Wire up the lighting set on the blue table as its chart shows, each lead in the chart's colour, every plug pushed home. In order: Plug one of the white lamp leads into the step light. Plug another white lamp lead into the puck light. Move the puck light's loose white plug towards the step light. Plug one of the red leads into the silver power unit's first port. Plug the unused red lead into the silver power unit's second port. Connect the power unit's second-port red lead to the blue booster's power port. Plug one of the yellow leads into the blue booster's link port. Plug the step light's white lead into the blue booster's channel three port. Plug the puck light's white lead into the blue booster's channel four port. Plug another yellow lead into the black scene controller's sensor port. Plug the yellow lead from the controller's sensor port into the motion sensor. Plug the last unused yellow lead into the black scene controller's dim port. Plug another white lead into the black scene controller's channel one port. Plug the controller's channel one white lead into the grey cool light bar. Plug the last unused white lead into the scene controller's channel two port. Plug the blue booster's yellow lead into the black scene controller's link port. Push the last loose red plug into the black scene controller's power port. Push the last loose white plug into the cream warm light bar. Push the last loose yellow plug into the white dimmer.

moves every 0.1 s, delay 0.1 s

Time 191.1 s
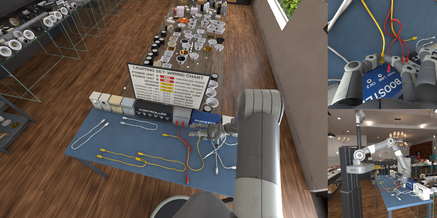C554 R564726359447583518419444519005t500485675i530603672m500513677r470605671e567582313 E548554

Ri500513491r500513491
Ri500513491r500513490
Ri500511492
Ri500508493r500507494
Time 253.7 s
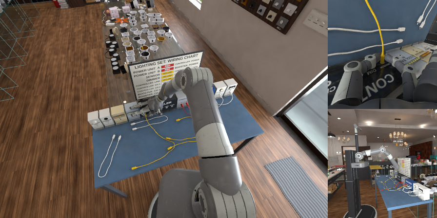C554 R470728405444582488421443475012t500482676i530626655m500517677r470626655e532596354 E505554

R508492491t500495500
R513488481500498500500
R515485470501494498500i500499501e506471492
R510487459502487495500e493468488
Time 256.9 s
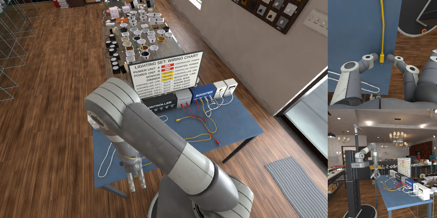C554 R457735312495600502527503404023t500476676i530625657m500522678r470625656e472568304 E505554

R500501500m500500501
Rt500503499i500499501m500496499r500498502
Rt500508498i500496504m500489497r500494506
Rt500510497i500494505m500486496r500493506
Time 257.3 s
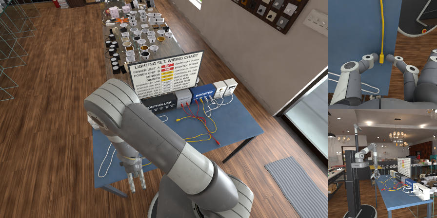C554 R457736312495600502527503404017t500478675i530624658m500518676r470623658e472569304 E505554

Rt500505498i500496503m500493498r500496503
Rt500497500i500501499m500505501r500502498
Rt500493502i500505495m500510503r500506495
Rt500493502m500510503
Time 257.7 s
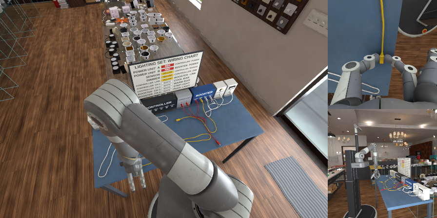C554 R457736312495600502527503404014t500479674i530622660m500517676r470622659e472569304 E505554

Rt500494502
Rt500495501m500506502
Rm500506502
Rt500497501m500506502
Rm500507502
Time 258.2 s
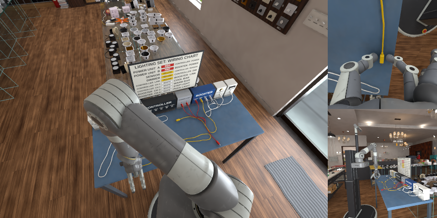C554 R457736312495600502527503404025t500473676i530624657m500521677r470625657e472569304 E505554

hold
Rt500504500m500500502
Rt500506500m500497501
hold
Rt500506499m500496500
R500502501t500506499m500495500
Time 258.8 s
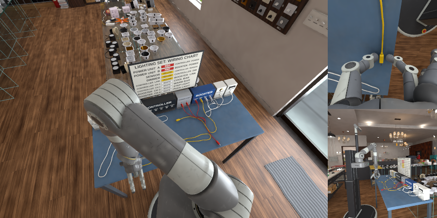C554 R457735312495600502527503404019t500478676i530624657m500520678r470625657e472568304 E505554

Rt500506499
Rt500505500m500496500
Rt500504500m500496500
Rt500499500m500499500
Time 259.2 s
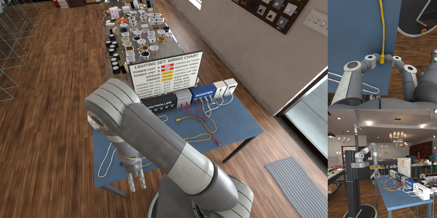C554 R457735312496600502527503404010t500483676i530624657m500516678r470625657e472568304 E505554

Rt500508497i500499502m500487495r500497502
R500502501t500516492i500496504m500475488r500494505
Rt500522489i500493506m500467482r500493506
Ri500493506m500469483r500492506
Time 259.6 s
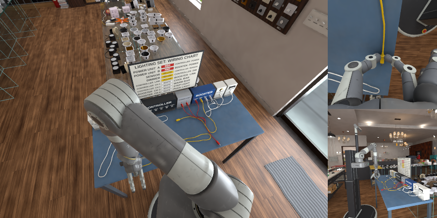C554 R457736312495600502527503404006t500485675i530622659m500514677r470621660e472569304 E505554

Rt500521490i500492506m500469484r500492506
Ri500492506r500492506
Ri500492506r500492505
Ri500492505r500492505
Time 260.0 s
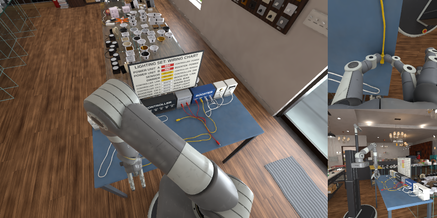C554 R457736312495600502527503404005t500485675i530613666m500513677r470612667e472569304 E505554

R501500500i500492505r500492505
R501494500i500492505r500492505
R500485499i500492505r500492504
R496474499499502500500
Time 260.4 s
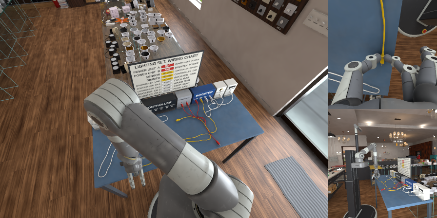C554 R457734312495600502527503404005t500485675i530604672m500513677r470602673e473566303 E505554

R491467499498504500500
R480469498497508499500i500499500r500496501
R469475496495513499500
R455483494492518499500e498499495
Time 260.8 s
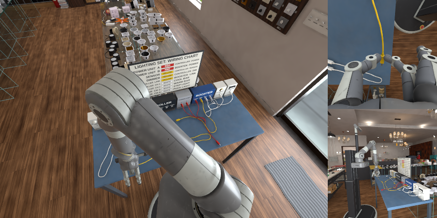C554 R450721311496600499518500402005t500485675i530599675m500513677r470595676e479556300 E505554

R447490494491521499500i500498501
R445494495490523500500
R446495497490523501500
R448495506491523503500
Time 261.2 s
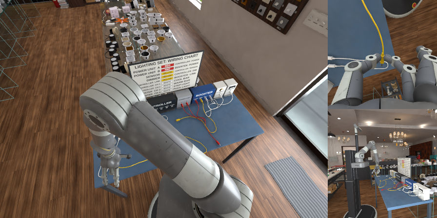C554 R428716308494599487484486402005t500485675i530597676m500513677r470594676e474561300 E505554

R449495514491523504500
R451496523491523505500e495521518
R455497531491523506500e496523519
R462499537492523506500e500523523
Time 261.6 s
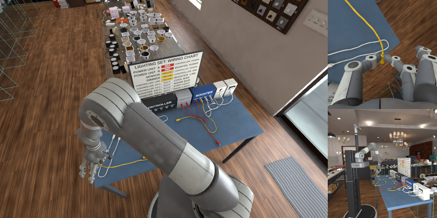C554 R405714315483596478453472416005t500485675i530597676m500513677r470594676e471571306 E505554

R469502542493523507500e505523527
R480507547493524508500e510522531
R490511552494524508500
R496514555495523509500
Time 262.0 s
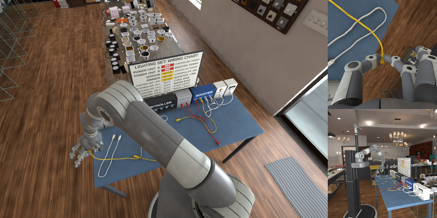C554 R392716334466591476430458442005t500485675i530597676m500513677r470594676e474581318 E505554

R499516554496523509500
R501517549498520508500
R501517540499516507500
R501515527499511505500
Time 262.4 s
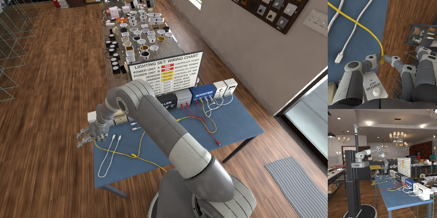C554 R390722356449585484421447469005t500485675i530597676m500513677r470594676e481592330 E505554

R501511515500506503500
R501506507
R502503502
R501501501
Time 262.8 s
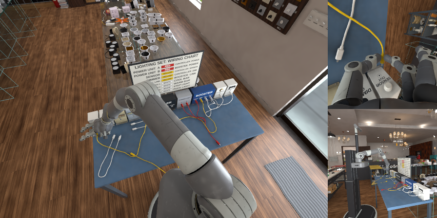C554 R390726362445583487421444476005t500485675i530597676m500513677r470594676e483596333 E505554

hold
hold
R500500499i500510494r500507497
Ri500514492r500514493
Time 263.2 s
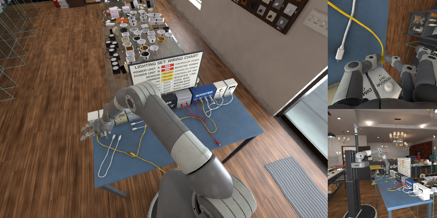C554 R390726362445583488421444475005t500485675i530598675m500513677r470595676e483596333 E505554

Ri500514492r500514493
Ri500513491r500514492
Ri500513490r500513491
Ri500512490r500513491
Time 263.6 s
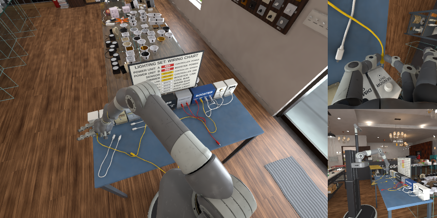C554 R390726362445583488421444475005t500485675i530616664m500513677r470613666e483596333 E505554

Ri500510492r500512491
Ri500506495r500509492
hold
hold
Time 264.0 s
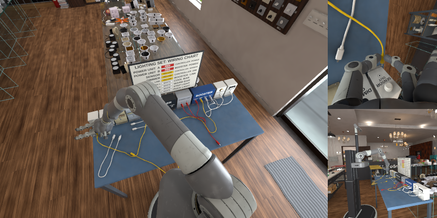C554 R390726362445583488421444475005t500485675i530625657m500513677r470623659e483596333 E505554

R498501510r500505495
R495503520i500503497
R494505523500500501500
R495505521
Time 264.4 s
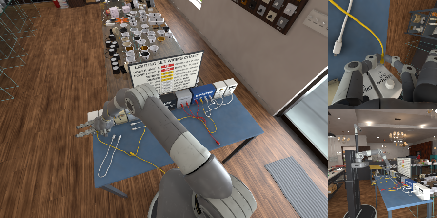C554 R388728369445583488421444475005t500485675i530624658m500513677r470624658e482602334 E505554

R496502517r500504496
R497500511e495509498
R498500507
R498499506
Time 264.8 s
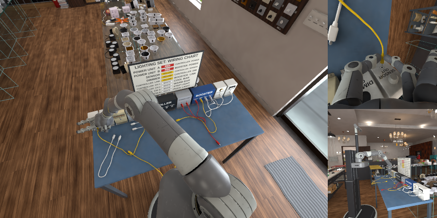C554 R387728374445582488421443475005t500485675i530624657m500513677r470624657e481606333 E505554

R499500506
R499501506
hold
hold
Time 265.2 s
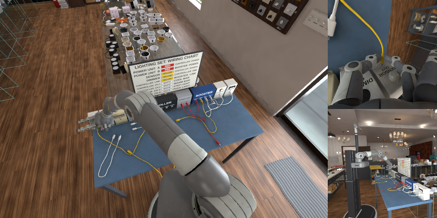C554 R386729376445582487421443475005t500485675i530624657m500513677r470624657e480608334 E505554

R500499503
hold
hold
R499500507501501501500
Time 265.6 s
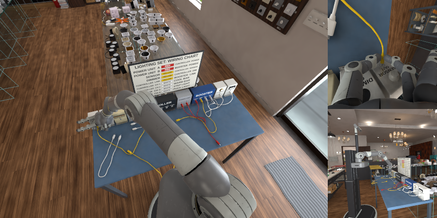C554 R386728377445582488421443475005t500485675i530624657m500513677r470624657e480608334 E505554

R498499511502501501500
R498499511
R498499511
R498499511
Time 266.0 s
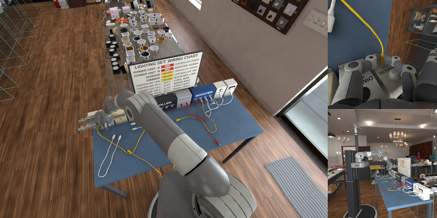C554 R386728379444582489422443475005t500485675i530624657m500513677r470624657e480610334 E505554

R499500509
hold
hold
R499500505
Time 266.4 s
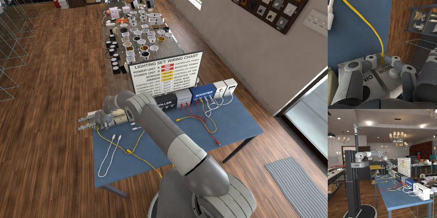C554 R385728379444582488422443475005t500485675i530624657m500513677r470624657e480611334 E505554

R500500502500500500500
hold
R500500503
R500500502
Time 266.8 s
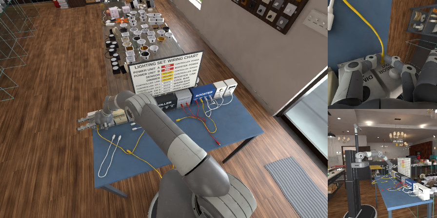C554 R385728379444582488422443475005t500485675i530624657m500513677r470624657e480610334 E505554

R499500502
Rt500516493i500502498m500476489r500502498
R500500501t500505498i500501499m500492497r500501499
Rt500499500i500501500m500501500r500501500
R500500500t500498500m500502500
Rt500497500m500503500r500501499
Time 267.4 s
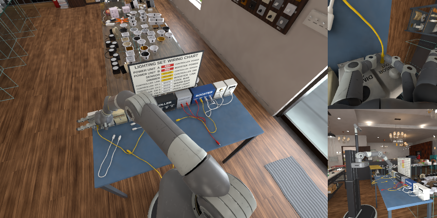C554 R385728379444582488422443475008t500484675i530624658m500515677r470624658e480610334 E505554

Rt500496500i500501500m500503500r500499501
Ri500498502m500503500r500498502
R504496497t500497500i500500501r500501500
R509492493t500497500m500502500
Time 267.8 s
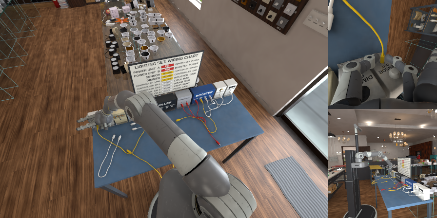C554 R386728378444582488422443475015t500480675i530624658m500518677r470623658e481608334 E505554

R517487486500500499500m500502501
R527485480500499498500t500497501m500502501
R537487479501499496500m500502501
R546491483501498494500e516461498
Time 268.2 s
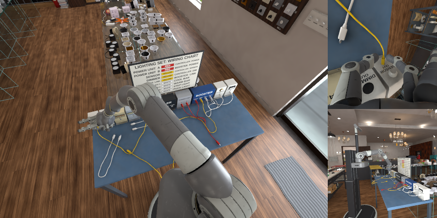C554 R395723372446583489421445474020t500477676i530624657m500521678r470624657e487592335 E505554

R552494489501497493500t500499500e514467497
R556497496502497491500
R558499498503497490500
R558499499503497490500
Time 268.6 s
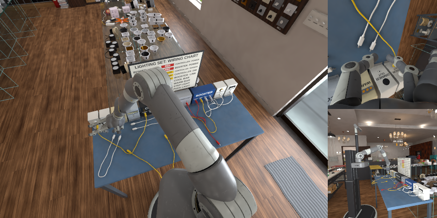C554 R419720367455589491416455469022t500476676i530624657m500521678r470624657e494578334 E505554

R558499498502497490500
R558499499502497490500e505480491
R558499499503497490500
R558499498503497489500
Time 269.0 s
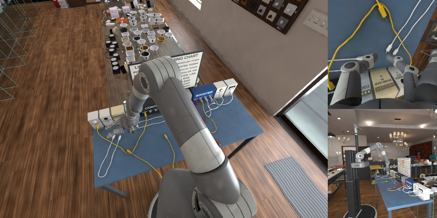C554 R444720366468595493412468464022t500476676i530624657m500521678r470624657e499569331 E505554

R558500498503498489500
R558500498504498490500
R558499499504497490500
R558499499503497490500e502489492
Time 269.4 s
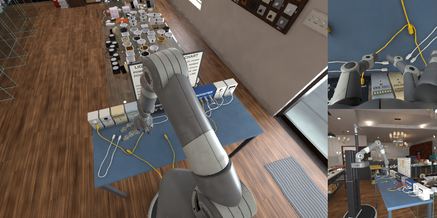C554 R471720365482598498410483459022t500476676i530624657m500521678r470624657e504562329 E505554

R558500499503498490500e501491493
R555501499504498491500e501493495
R548505498504498492500e501498499
R538508499503498493500
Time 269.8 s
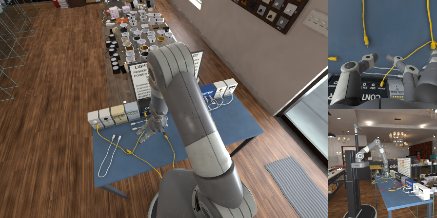C554 R495720365495600503411497455022t500476676i530624657m500521678r470624657e506559328 E505554

R523509500501499495500
R511509500
R504506500
R501501500501500499500
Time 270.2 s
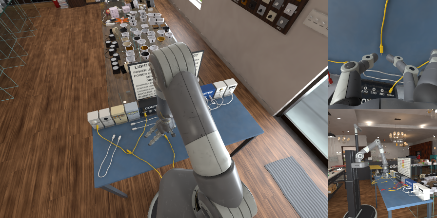C554 R504724364500600504411502454022t500476676i530624657m500521678r470624657e507561330 E505554

hold
hold
R502507499500497500500
R504513497500495500500
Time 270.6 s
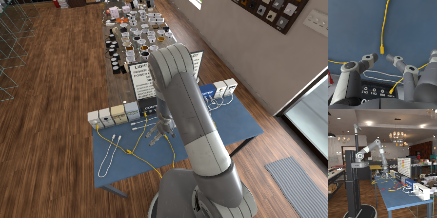C554 R504724365501600506412504453022t500476676i530624657m500521678r470624657e506562330 E505554

R504515497500494500500
R503515497500495500500
R501516498500497500500
R501517499
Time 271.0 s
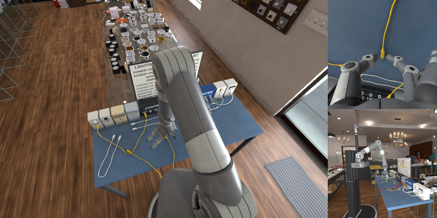C554 R506731363501600505416504447022t500476676i530624657m500521678r470624657e508567335 E505554

R501513499
R500507499
R500503500
hold
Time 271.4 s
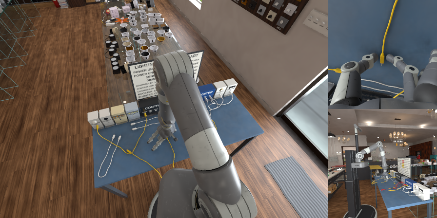C554 R506736363501600505416504446021t500476676i530624657m500520677r470624657e508570337 E505554

Rm500502501
hold
Rt500504500m500498501
R501502500500500500500t500505500m500497501
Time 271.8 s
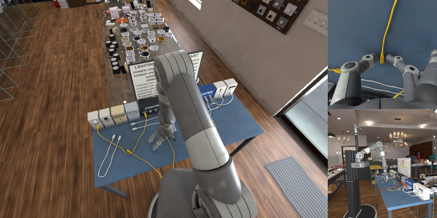C554 R506736363501600505416503446021t500476676i530624657m500520677r470624657e508570337 E505554

Rt500505500m500497501
R502502501t500505500m500496501
R502502501t500505500m500496500
Rt500505500m500495500
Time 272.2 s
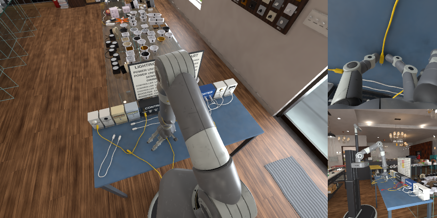C554 R506735363500600505416503446012t500482676i530624657m500517678r470624657e509570337 E505554

Rt500505500m500495500
Rt500501500m500499500
Rt500508496i500497503m500486494r500498501
Rt500516492i500493506m500474487r500495504
Rt500522488i500493506m500466481r500492507
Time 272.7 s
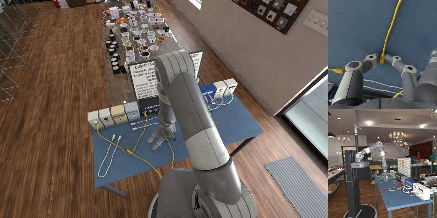C554 R506736363500600505416503446007t500485676i530623658m500515677r470622660e509570337 E505554

Ri500492506m500467483r500493506
Rt500521490i500492506r500494504
Ri500492506r500495504
Ri500492505r500497502
